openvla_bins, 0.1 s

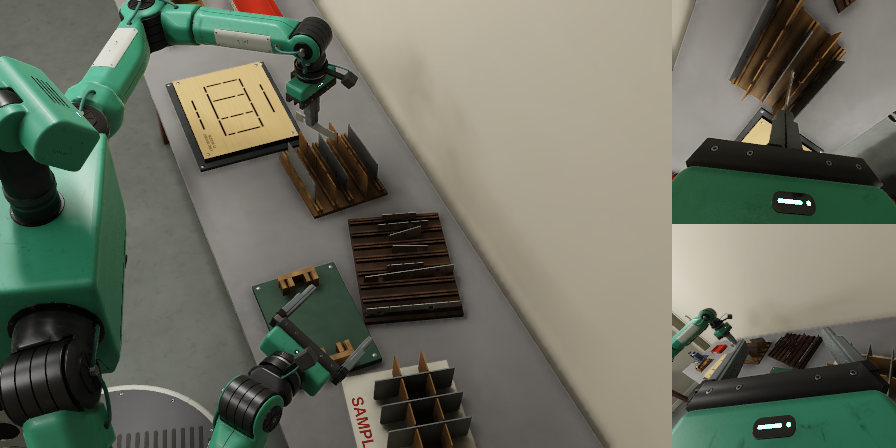R 1 149 1352, 59 -53 61, 74 66 -14, 110. L -53 -229 1873, -1 66 75, -63 58 -52, 1. Base. Camera 1399, 1 -67 -75

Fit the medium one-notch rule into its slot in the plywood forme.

128 128 128 128 128 128 255 119 114 140 128 134 134 0 128 128 128
